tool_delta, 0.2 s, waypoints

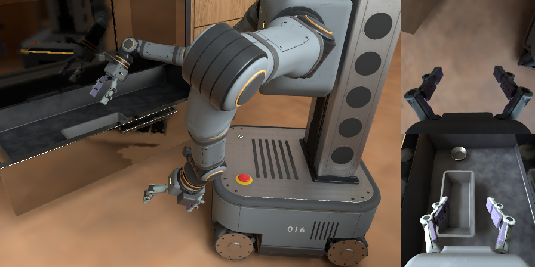R -376 591 1224, -53 71 -47, -64 3 77, 82. L -73 635 687, -43 84 33, 90 38 19, 106. Camera 760, 1 52 85, 100 -2 0

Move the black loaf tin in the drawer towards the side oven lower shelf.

R480501520 L489511523
